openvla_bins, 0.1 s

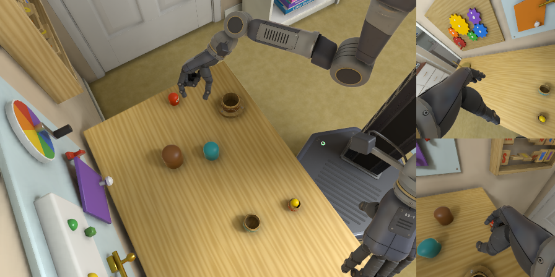R -40 -131 955, -3 84 54, -98 -12 13, 30, tips 15 15 124, 15 78 125, 7 43 74, -10 40 66, -21 39 60. L 265 175 571, -1 39 92, 38 -85 37, 96, tips 15 12 123, 21 -106 124, 4 -106 125, -13 -107 122, -28 -104 102. Camera 898, -6 -41 -91

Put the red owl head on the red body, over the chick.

117 117 136 128 130 132 80 128 128 128 128 128 128 128 128 128 128 128 128 128 128 128 128 128 128 128 128 128 255 128 128 128 128 128 128 128 128 128 128 128 128 128 128 128
